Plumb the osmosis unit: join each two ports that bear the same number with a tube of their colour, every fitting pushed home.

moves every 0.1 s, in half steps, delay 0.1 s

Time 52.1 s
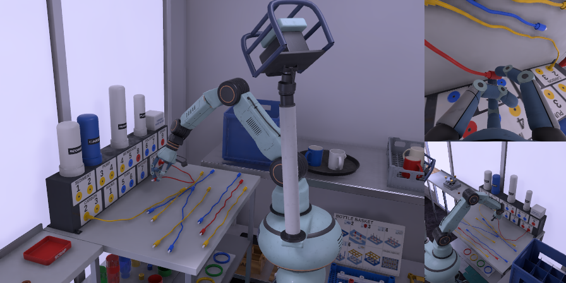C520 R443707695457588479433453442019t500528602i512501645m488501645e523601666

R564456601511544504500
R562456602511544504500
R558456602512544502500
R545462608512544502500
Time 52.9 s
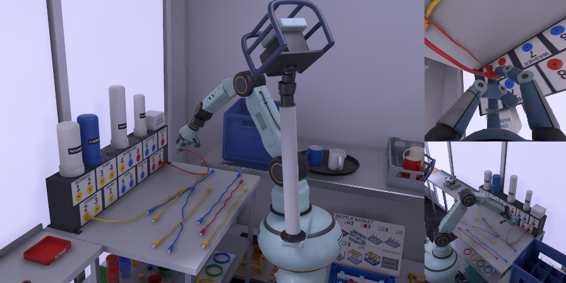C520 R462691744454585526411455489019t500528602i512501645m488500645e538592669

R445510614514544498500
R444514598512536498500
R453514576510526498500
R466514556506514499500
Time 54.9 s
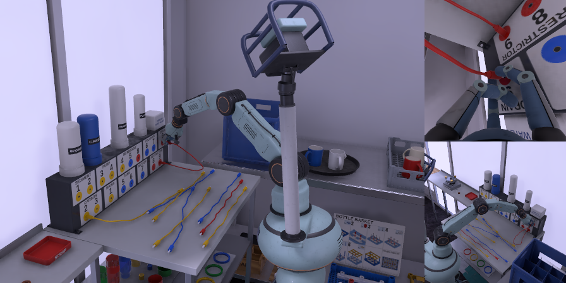C520 R445695777464581547412455511019t500528602i512501645m488500645e522617686

R493504509
R491502509
R493500505
R494500501
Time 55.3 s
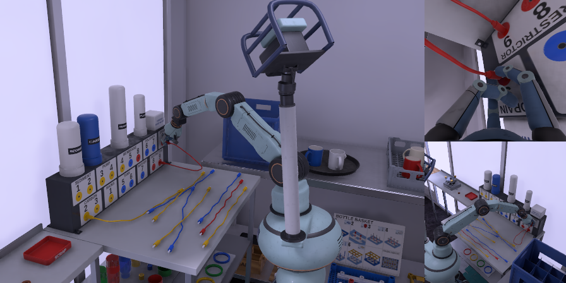C520 R443696779464581547412454511019t500528602i512501645m488500645e521620687

R496500501
hold
hold
hold
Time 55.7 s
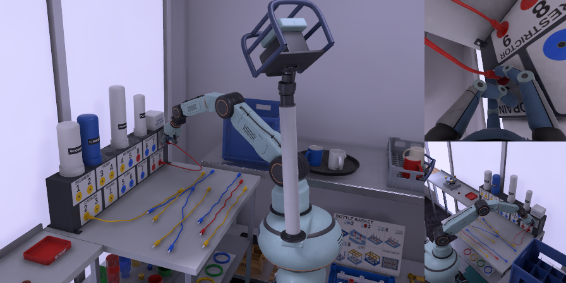C520 R443696779464581547412454511019t500528602i512500645m488499644e521621687

hold
R491500505496500501500
R485498508492500503500
R487500508485500506500
R491500507479500507500
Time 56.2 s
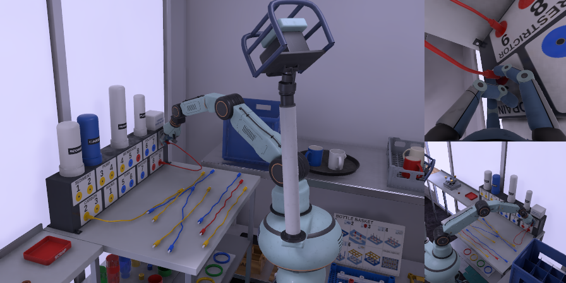C520 R441695780463582545412454512019t500528602i512497644m488496644e520623689

R493502507475500510500
R497500507477500510500
R496500503494498503500
R494504499514498496500
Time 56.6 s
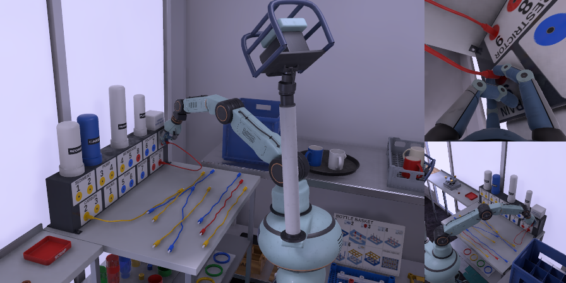C520 R441695780458585531415451520019t500528602i513497644m488496643e521629694

R493502497523500492500
R493502497525500492500
R496502499525500490500
R496502499523500492500
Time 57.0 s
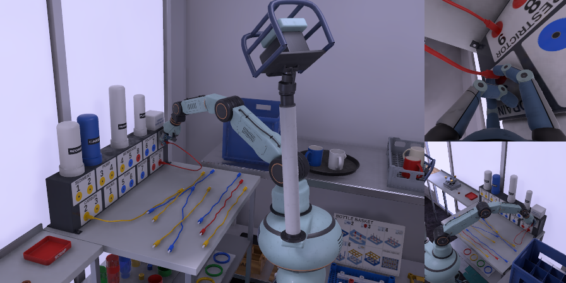C520 R441695780462582542413453513019t500528602i513497644m488496643e520625690

R496502501504500499500
R496500503483502507500
R497500507473502510500
R497500507473500510500
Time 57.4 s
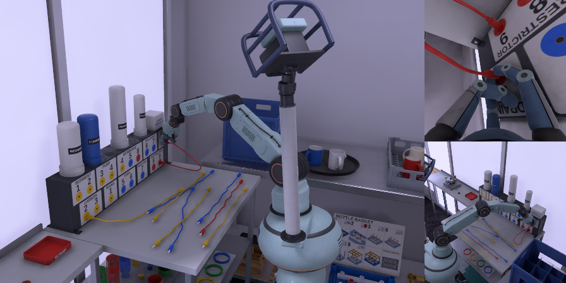C520 R441695780463582544412453512019t500528602i513497644m488496643e520624689

R496500503483498507500
hold
R496502501
hold
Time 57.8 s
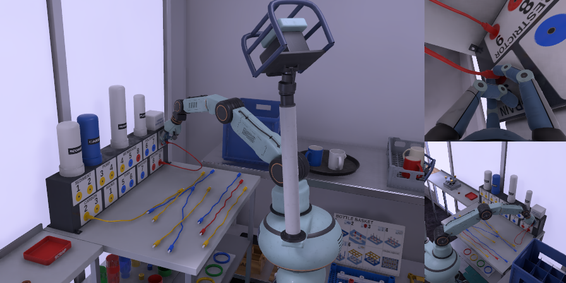C520 R441695780459585533415451518019t500528602i513497644m488496643e521628693

hold
Ri510506499m490506499
hold
Rt500500501i510506499m490506499
Ri511508500m489508500
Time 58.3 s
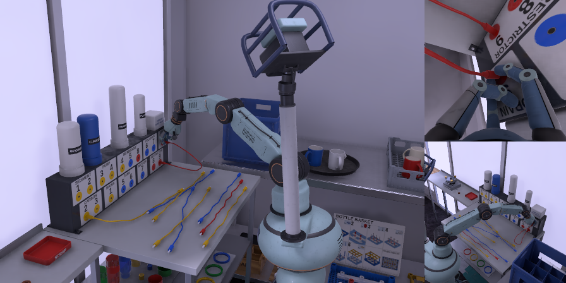C520 R440695781459585533415451518024t500528602i517500642m484500642e521628693

Rt500499500i507506501m488511501
Rt500498498i504504502m487514503
Rt500500501i502503503m485518505
Ri501503503m488518505
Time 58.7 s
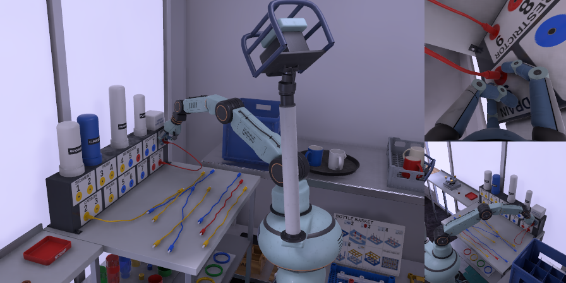C520 R441695780459585533415451518037t500528601i526506643m475504641e521628693

Rt500501502i499502503m494517505
Ri498501501m501516505
Ri496499499m506515504
Ri495497497m510513503
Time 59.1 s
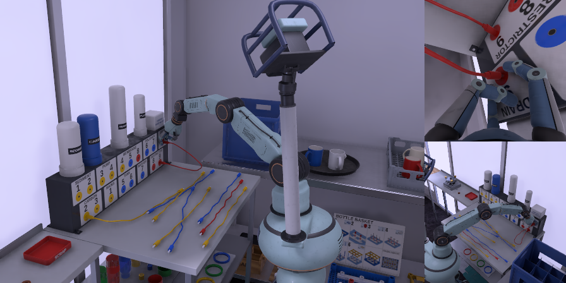C520 R441695780459585534415451519041t500528603i527508646m471507645e521627693

R492502501500496500500i498498497m512508500
R499506496501496508500i501499499m513507498
R509508491505496517500m509506496
R521508491508494523500m500505497
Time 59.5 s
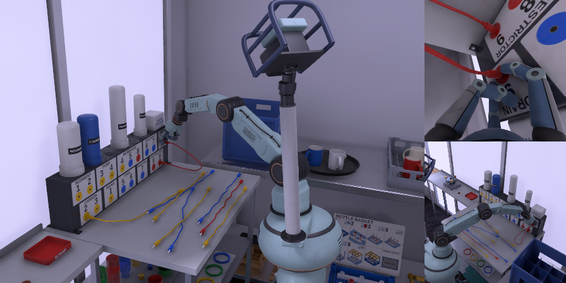C520 R442695781456583534417448518033t500528602i523506643m480508646e522625693

R529506493510496523500m492499498
R527506494507498521500i499503502m493498502
R521506495507500517500i498504502m496499503
R514504498503500510500i497505502
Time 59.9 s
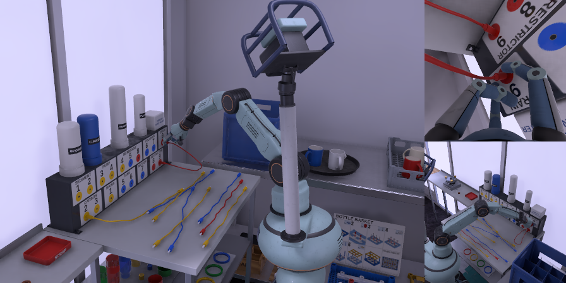C520 R446697779442572538426434513036t500528603i524507644m479511643e528616690

Rm501501502
hold
hold
Ri491496500m508496501
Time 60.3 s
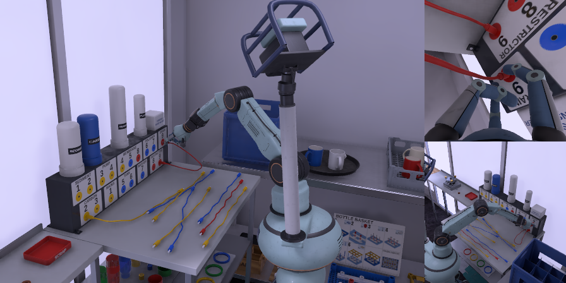C520 R448697779439569539429430512036t500528602i522512646m478512646e529614690

Ri484492493m516491493
Ri484491492m516491492
Ri485491491m516491491
Ri485492490m515492490
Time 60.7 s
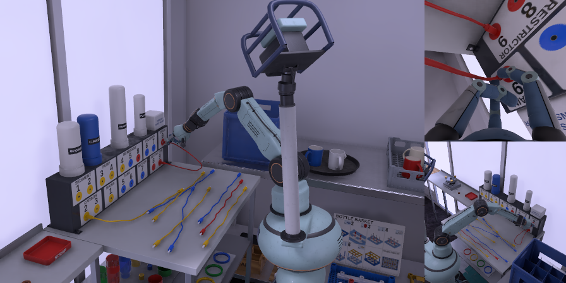C520 R448697779439569539429430512019t500528603i512505643m489505643e529614690

Ri484494490m515494490
Ri483496490m516495490
Rt500500498i484498490
hold
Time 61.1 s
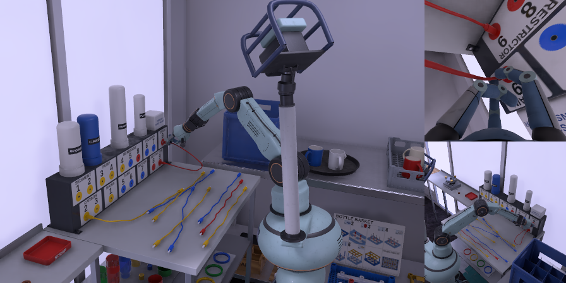C520 R447697779439569539429430512015t500528603i509502641m491502641e529614690

hold
hold
hold
R496496503
R488496504
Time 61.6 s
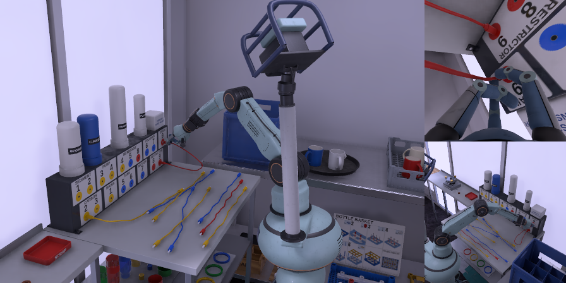C520 R447697779439569539429430512015t500528601i509502641m491503641e529614690

R483496505
R477496508
R471498510t500500502i484503493m515501493
R467500511t500500499i488505496m514504494
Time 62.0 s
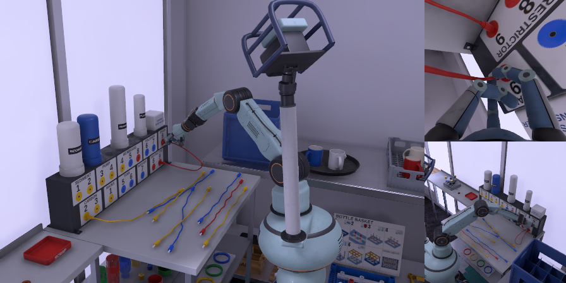C520 R445696780439569539429431512016t500528601i510496638m491496639e528616690

R463500512i487506496m515505494
R461500512m513506497
R465500509502500502500
R471502509m512510499
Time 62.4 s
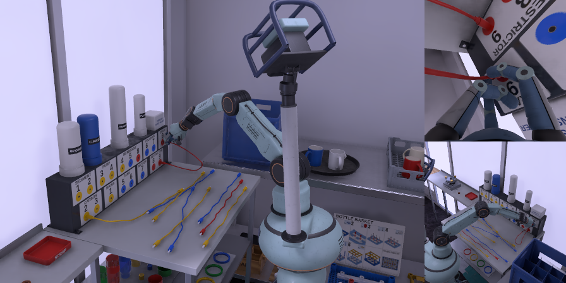C520 R442695781439569539429431512024t500528600i510486632m492487634e526619691

hold
hold
hold
hold
R490504503
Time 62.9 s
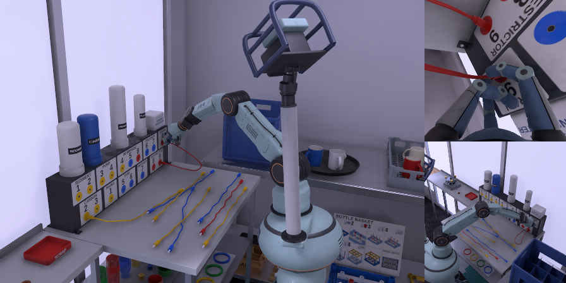C520 R441695781439569539429431512025t500528600i511486632m492486633e526620691

R504504499
R514506496
R517504495
R512502496
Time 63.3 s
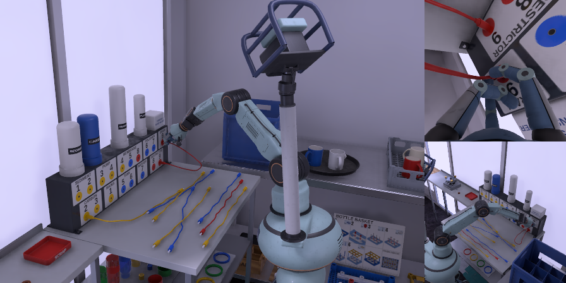C520 R443696780439569540429430511018t500528600i510493636m491493638e527617691

Rt500500501i486501493
Ri487500493m512500494
Rt500500502i487501494m512501495
Rt500500502i506504502m493504502
Ri507504499m493504499
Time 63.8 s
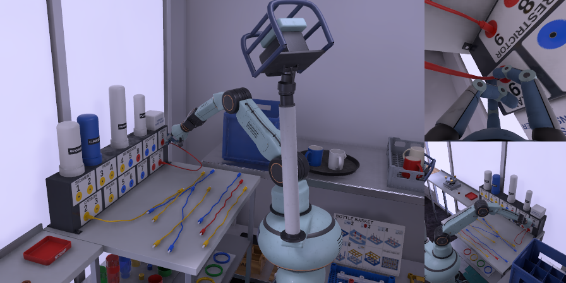C520 R445697779439569540429430511015t500528601i510498639m491498640e528616690

Ri508504499m492504499
Rt500500498i508504498m492504499
Ri506507505m494506505
Ri499505504m500505504
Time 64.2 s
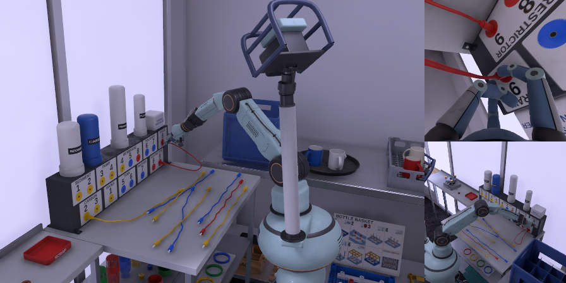C520 R445696780439569540429430511027t500528601i518503638m482503639e528616690

Ri494503503m504503503
Ri495501502m503503503
Rt500500501i497501503m501502503
Ri500501504
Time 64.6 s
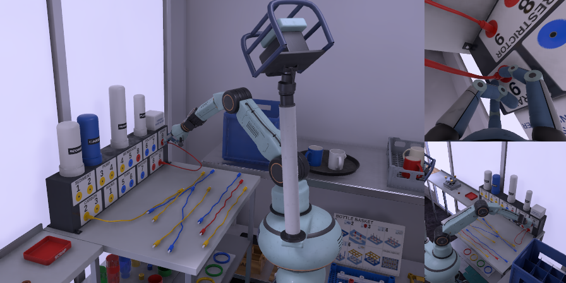C520 R445696780439569540429430511026t500528600i515507643m484508645e528616690

Rt500500502i501502503
hold
hold
R510474486496504499500
R520450471493510495500
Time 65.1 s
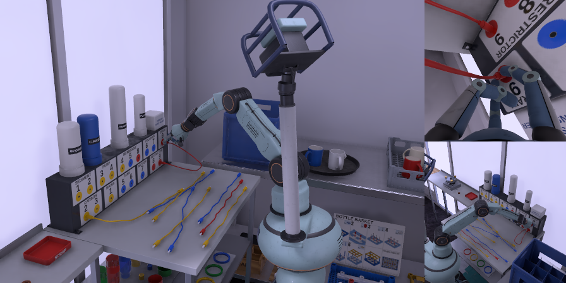C520 R445696779439569539429431512028t500528602i516509646m483509646e528616690

R515454453491522491500
R505476443488532490500
R497494438488538490500
R494512436491540491500
